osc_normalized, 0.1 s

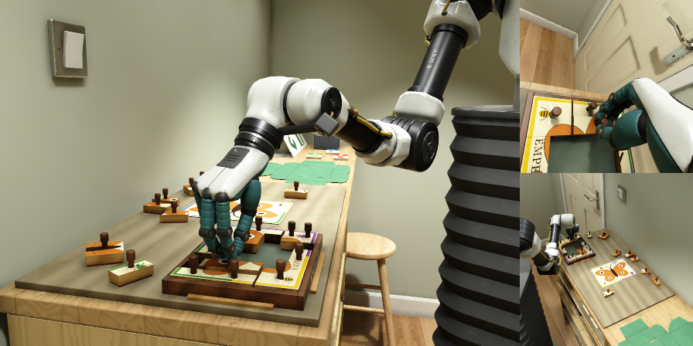R 578 -255 64, 3 0 -100, 100 3 3, 3, tips 14 36 124, 24 55 125, 6 54 126, -10 43 56, -22 41 51. Base. Camera 970 163 277, -72 -67 -19, -68 73 1

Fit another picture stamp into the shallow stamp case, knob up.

[0.003, 0.005, -0.016, 0.000, 0.000, 0.000, 1.00, 0.000, 0.000, 0.000, 0.000, 0.000, 0.000, 0.000, 0.000, 0.000, 0.000, 0.000, 0.000, 0.000, 0.000, 0.000, 0.000, 0.000, 0.000]
